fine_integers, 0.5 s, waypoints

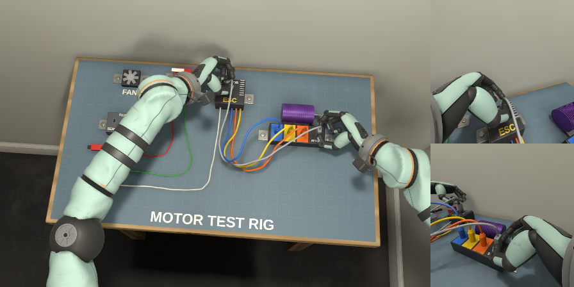R 687 -195 30, 5 75 -66, 100 1 9, 4, tips 19 27 91, 16 48 92, 5 38 53. L 782 -13 70, -1 -73 -68, -100 4 -2, 1, tips 15 -29 90, 15 -48 92, 5 -37 62. Base. Camera 343 9 979, 31 1 -95, 3 -100 -1
68692,-19521,3012,-16984,-17891,-8560,368,1913,2650,9080,1555,4798,9167,530,3758,5254,78183,-1263,7023,16970,-17771,7601,54,1492,-2892,9047,1534,-4759,9187,520,-3652,6234,0,0,0

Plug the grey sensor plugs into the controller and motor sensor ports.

68762,-19437,1964,-16995,-17863,-8453,0,1889,5394,7145,2123,2399,7135,528,3760,5245,78274,-1318,6432,16976,-17759,7576,36,1487,-3410,8882,1598,-4282,9003,521,-3655,6110,6,2,2
